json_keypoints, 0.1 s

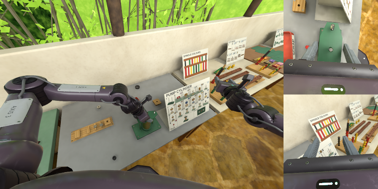R 618 -424 356, 95 -24 -18, -24 -97 0, 61. L 439 1 177, 27 -42 -87, -84 -54 0, 66. Base. Camera 134 6 710, 67 7 -74, 10 -99 0
{"right": {"points": [503.5, -395.7, 377.6, 627.9, -385.0, 356.3, 608.2, -463.7, 356.5]}, "left": {"points": [407.3, 51.4, 281.1, 403.1, -22.2, 177.1, 475.7, 23.8, 177.1]}, "base": [0.0, 0.0, 0.000]}

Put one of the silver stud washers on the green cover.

{"right": {"points": [503.2, -395.7, 377.8, 627.6, -385.0, 356.7, 608.0, -463.7, 356.9]}, "left": {"points": [407.4, 51.2, 296.4, 403.2, -22.3, 192.4, 475.7, 23.7, 192.4]}}
